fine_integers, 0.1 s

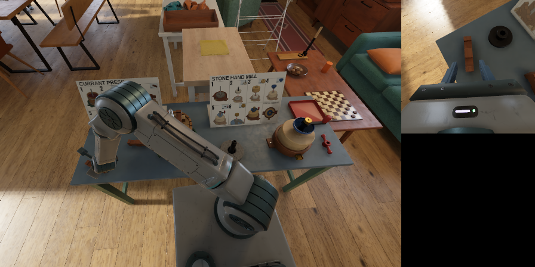R 362 586 73, 32 55 -77, 87 -49 1, 52. Base. Head -8 57. Camera -7 140 818, 54 -8 -84, -15 -99 0
36208,58562,7329,-23125,-13505,-8424,5161,0,0,0,-1466,9891

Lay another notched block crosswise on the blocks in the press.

36410,58713,6973,-23088,-13521,-8358,5161,8,1,1,-1462,9890
